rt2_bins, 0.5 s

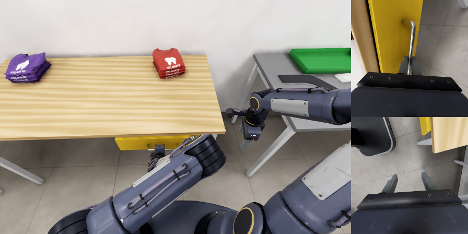R 407 -298 942, 0 -1 -100, 99 -17 0, 66. L 476 57 727, 74 0 -67, -67 0 -74, 10. Base. Head -2 52. Camera 47 -4 1557, 61 -2 -79, -4 -100 0

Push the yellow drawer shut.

0 128 128 128 128 128 128 102 131 128 128 128 127 129 238 128 128 128 128 128
